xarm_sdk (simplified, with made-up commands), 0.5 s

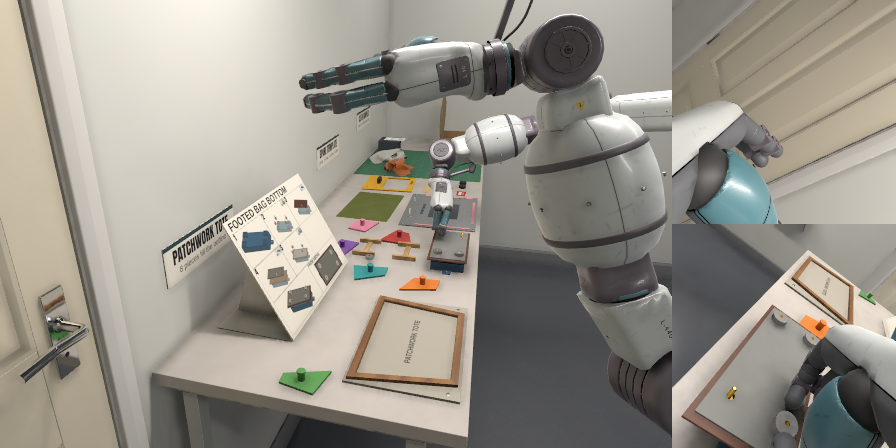R 750 -437 50, 1 0 -100, -2 100 0, 14, tips 24 34 133, 26 82 136, 9 54 92. L 839 365 588, 89 -45 -9, -43 -88 19, 119, tips 21 14 152, 30 -130 154, 6 -130 154. Base. Camera 672 1017 636, 26 -89 -36, -96 -28 -1
right.set_servo_cartesian([749.6, -437.2, 49.8, 179.8, 0.7, -178.9])
right.set_gripper_position(102)
right.move_thumb(24.2, 33.5, 133.2)
right.move_index(25.7, 82.3, 135.6)
right.move_middle(8.8, 54.2, 92.3)
left.set_servo_cartesian([838.6, 365.4, 587.5, 114.9, -77.7, 38.7])
left.set_gripper_position(850)
left.move_thumb(21.4, 13.5, 151.9)
left.move_index(29.9, -129.6, 153.6)
left.move_middle(5.8, -130.1, 154.5)
base.move(0.0, 0.0, 0.0)

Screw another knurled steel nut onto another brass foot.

right.set_servo_cartesian([746.1, -435.7, 48.0, 180.4, -0.4, -112.9])
right.move_thumb(23.7, 32.9, 133.3)
right.move_index(25.4, 82.1, 135.5)
right.move_middle(8.8, 54.1, 92.0)
left.set_servo_cartesian([839.0, 365.9, 587.7, 114.6, -77.7, 38.9])
left.move_thumb(21.3, 13.5, 151.9)
left.move_index(29.9, -129.5, 153.6)
left.move_middle(5.8, -130.0, 154.5)
